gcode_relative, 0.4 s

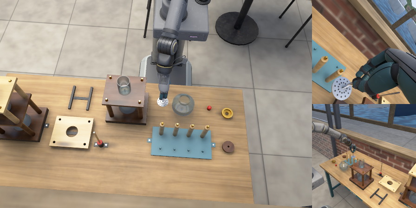R 578 -29 282, 0 0 -100, 100 -9 0, 6, tips 13 29 105, 18 48 106, 3 47 105. Base. Camera 1084 -58 1206, -45 0 -90, -6 100 3

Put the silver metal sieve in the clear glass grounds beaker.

G91 G1 X1.8 Y0.0 Z-1.1 A0.0 B0.0 C0.0 S0.0
M100 (base) -11.1 0.0 0.0
